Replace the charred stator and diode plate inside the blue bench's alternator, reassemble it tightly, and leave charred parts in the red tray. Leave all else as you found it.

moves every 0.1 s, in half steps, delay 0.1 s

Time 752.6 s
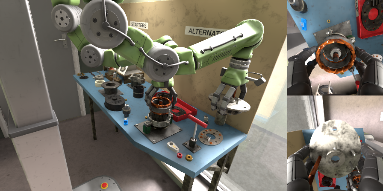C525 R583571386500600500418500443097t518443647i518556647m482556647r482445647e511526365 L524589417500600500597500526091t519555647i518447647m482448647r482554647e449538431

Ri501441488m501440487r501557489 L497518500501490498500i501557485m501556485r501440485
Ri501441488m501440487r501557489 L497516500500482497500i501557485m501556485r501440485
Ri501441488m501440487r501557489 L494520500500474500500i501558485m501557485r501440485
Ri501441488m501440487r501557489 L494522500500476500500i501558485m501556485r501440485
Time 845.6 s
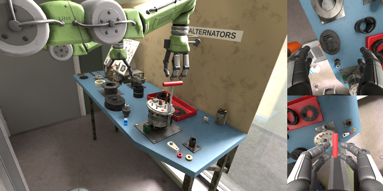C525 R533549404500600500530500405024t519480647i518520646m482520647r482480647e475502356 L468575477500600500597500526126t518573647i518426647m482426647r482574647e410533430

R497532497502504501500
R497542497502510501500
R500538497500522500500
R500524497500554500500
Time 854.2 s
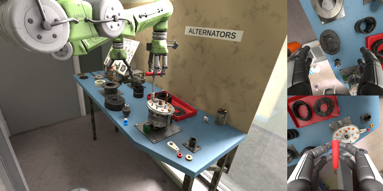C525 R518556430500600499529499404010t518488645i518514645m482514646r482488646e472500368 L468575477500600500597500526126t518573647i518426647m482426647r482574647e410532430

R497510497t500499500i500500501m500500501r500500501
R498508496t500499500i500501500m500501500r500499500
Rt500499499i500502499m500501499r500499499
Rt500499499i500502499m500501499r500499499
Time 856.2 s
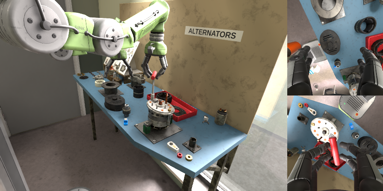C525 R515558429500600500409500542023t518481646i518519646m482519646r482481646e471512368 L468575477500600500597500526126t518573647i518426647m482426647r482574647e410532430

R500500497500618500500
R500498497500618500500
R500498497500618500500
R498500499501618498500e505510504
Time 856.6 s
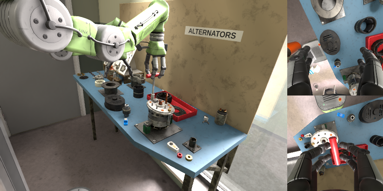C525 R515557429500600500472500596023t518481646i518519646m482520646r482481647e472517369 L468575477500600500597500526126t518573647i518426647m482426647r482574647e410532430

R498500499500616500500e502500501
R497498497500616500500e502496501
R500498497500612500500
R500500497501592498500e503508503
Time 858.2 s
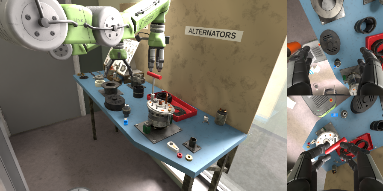C525 R515549429500600500482500598024t518480646i518520646m482520647r482480647e472505368 L468575477500600500597500526126t518573647i518426647m482426647r482574647e410532430

R497500497500376500500e498472499
R500498497498376499500
R500498497500378500500
R498498499500378500500e500492500
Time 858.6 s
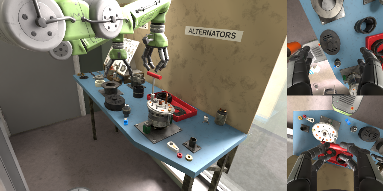C525 R515549429500600500412500548024t518480646i518520646m482520647r482480647e471500367 L468575477500600500597500526126t518573647i518426647m482426647r482574647e410532430

R498498499500378500500
R498498499500378500500e502502501
R500498497500378500500
R498500496500378500500e500500500
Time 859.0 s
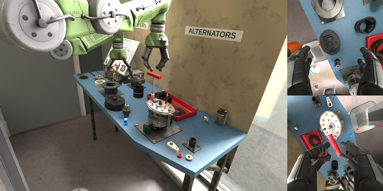C525 R515549429500600500407500464024t518480646i518520646m482520647r482480647e471498367 L468575477500600500597500526126t518573647i518426647m482426647r482574647e410532430

R497498497500378500500e502502501
R497500497500378500500
R498498499500378500500e502502501 Le503498503
R500498497500378500500
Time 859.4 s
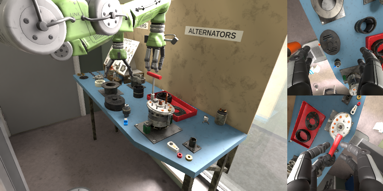C525 R515549429500600499469499405024t518480646i518520646m482520647r482480647e471498367 L468575477500600500597500526126t518573647i518426647m482426647r482574647e410533430

R500498497500380500500e502504501 Le502498501
R500498497500398500500
R500500497500422500500e502504501 Le502498501
R498498499502456501500
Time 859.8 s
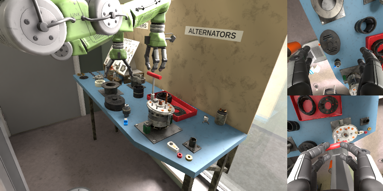C525 R515549429500600499548499412024t518480646i518520646m482520647r482480647e471498367 L468575477500600500597500526126t518573647i518426647m482426647r482574647e410532430

R498498499502484501500
hold
hold
R500516497
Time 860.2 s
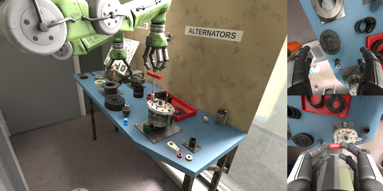C525 R515549429500600500565500424024t518480646i518520646m482520647r482480647e471498367 L468575477500600500597500526126t518573647i518426647m482426647r482574647e410532430

R500532497501502498500
R498538496501512498500
R497534497500528500500
R497522497500562500500
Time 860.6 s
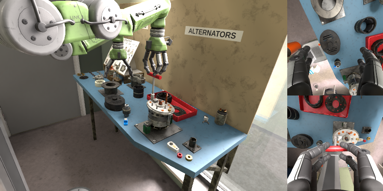C525 R516554429500600500562500422024t518480646i518520646m482520647r482480647e471501367 L468575477500600500597500526126t518573647i518426647m482426647r482574647e410532430

R500506497501594498500
R500500497500612500500i500500501
R500500497500616500500
R498500499500616500500
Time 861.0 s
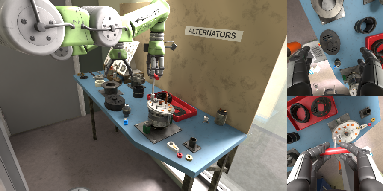C525 R515557429500600500508500400024t518480646i518520646m482520647r482480646e471506367 L468575477500600500597500526126t518573647i518426647m482426647r482574647e410532430

R498500499500618500500
R498498499500618500500
R500498497501616498500
R500500497501616498500
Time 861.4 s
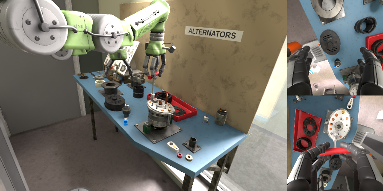C525 R515557429500600500431500428024t518480646i518520647m482520647r482480646e471510368 L468575477500600500597500526126t518573647i518426647m482426647r482574647e410532430

R500500497500616500500
R498498499502616501500
R498498499502616501500
R498498499500616500500
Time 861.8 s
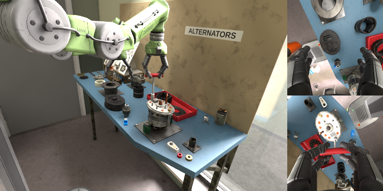C525 R515557429500600500400500503024t518480646i518520647m482520647r482480646e472515368 L468575477500600500597500526126t518573647i518426647m482426647r482574647e410532430

R500498497500616500500i500500499
R498500496500616500500e502504501
R500498497500618500500
R497498497500618500500e503502503
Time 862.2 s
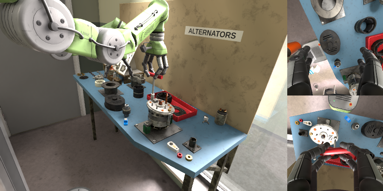C525 R516557429500600500435500576024t518480646i518520646m482520647r482480646e472518369 L468575477500600500597500526126t518573647i518426647m482426647r482574647e410532430

R498500499501616498500e502502501
R498498499501616498500
R500498497502616501500e503502503
R500498497502618501500i500500501e501496498 Le503508503
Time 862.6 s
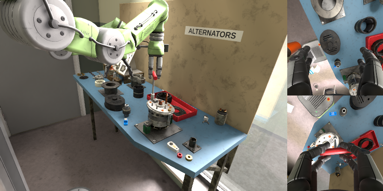C525 R515557429501600499513501599024t518480646i518520646m482520647r482480646e472518369 L468575477500600500597500526126t518573647i518426647m482426647r482574647e410531430

R500500497501612498500e500494500
R497500497501592498500
R497496497500564500500
R498488499500522500500
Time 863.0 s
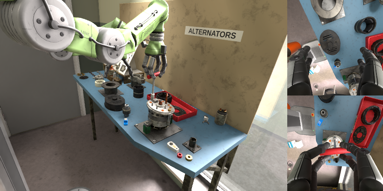C525 R516557429501600500578500562024t518480646i518520647m482520647r482480646e472518369 L468575477500600500597500526126t518573647i518426647m482426647r482574647e410532430

R500476497500486500500
R500462497500466500500e501458498
R500456497500456500500e500444497
R497468497500428500500e498448496
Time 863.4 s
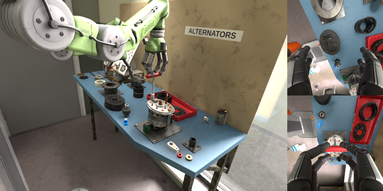C525 R516553429501600500578500562024t518480646i518520647m482520647r482480646e473514369 L468575477500600500597500526126t518573647i518426647m482426647r482574647e410532430

R497488497500398500500
R498496499500382500500
R500498497500380500500
R500498497500380500500
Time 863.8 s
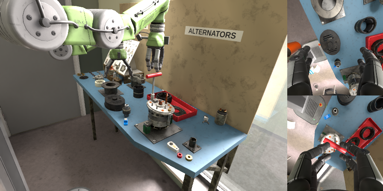C525 R515549429501600500524500597024t518480646i518520647m482520647r482480646e472506368 L468575477500600500597500526126t518573647i518426647m482426647r482574647e410532430

R498500499500380500500
R498500499498380499500e498470499
R497498497498380499500
R497496497500380500500
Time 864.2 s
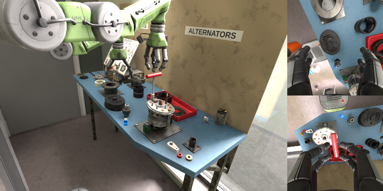C525 R516549429500600500442500581024t518480646i518520647m482520647r482480646e471502367 L468575477500600500597500526126t518573647i518426647m482426647r482574647e410532430

R500498497500380500500
R500500497500380500500e502496501
R500500497498380499500
R498498499498380499500e500500503
